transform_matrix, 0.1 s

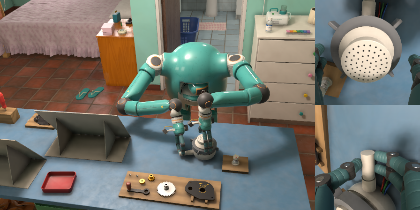R 577 -36 29, 57 19 -80, -76 -24 -61, 15, tips 0 -16 144, 12 17 145, -12 17 146. L 547 70 89, -1 0 -100, -95 -30 1, 126, tips 0 75 146, 12 -74 147, -12 -74 147. Base. Camera 1775 84 1155, -81 -15 -57, -14 99 -6
right matrix: 0.305 -0.759 0.575 0.577 -0.952 -0.239 0.190 -0.036 -0.006 -0.605 -0.796 0.029; gripper: 0.015; thumb: 0.000 -0.016 0.144; index: 0.012 0.017 0.145; middle: -0.012 0.017 0.146
left matrix: 0.298 -0.954 -0.008 0.547 -0.955 -0.298 -0.005 0.070 0.002 0.009 -1.000 0.089; gripper: 0.126; thumb: 0.000 0.075 0.146; index: 0.012 -0.074 0.147; middle: -0.012 -0.074 0.147
base: 0.000 0.000 0.000

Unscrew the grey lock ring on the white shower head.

right matrix: 0.306 -0.759 0.575 0.577 -0.952 -0.240 0.190 -0.035 -0.006 -0.605 -0.796 0.029; gripper: 0.001; thumb: 0.000 0.008 0.133; index: 0.012 -0.003 0.137; middle: -0.012 -0.004 0.137
left matrix: 0.111 -0.994 -0.009 0.547 -0.994 -0.111 -0.003 0.070 0.002 0.009 -1.000 0.075; index: 0.012 -0.073 0.147; middle: -0.012 -0.073 0.147
